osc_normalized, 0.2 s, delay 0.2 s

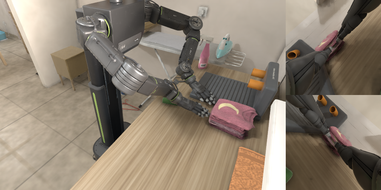R 512 -29 17, 25 7 -97, 93 25 26, 25, tips 46 87 62, 22 121 81, 3 129 85, -15 122 82, -33 104 71. L 512 93 17, 26 -7 -96, -93 25 -26, 24, tips 47 -87 62, 22 -118 85, 4 -129 85, -15 -122 82, -33 -103 71. Base. Camera 661 -698 647, -43 66 -62, 84 55 0

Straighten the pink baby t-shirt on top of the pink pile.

[0.013, 0.000, 0.001, 0.000, 0.000, 0.000, 0.37, 0.000, 0.000, 0.000, 0.000, 0.000, 0.000, 0.000, 0.000, 0.000, 0.000, 0.000, 0.000, 0.000, 0.000, 0.000, 0.008, 0.003, -0.001, 0.000, 0.000, 0.000, 0.41, 0.000, 0.000, 0.000, 0.000, 0.000, 0.000, 0.000, 0.000, 0.000, 0.000, 0.000, 0.000, 0.000, 0.000, 0.000, 0.000, 0.000, 0.000]
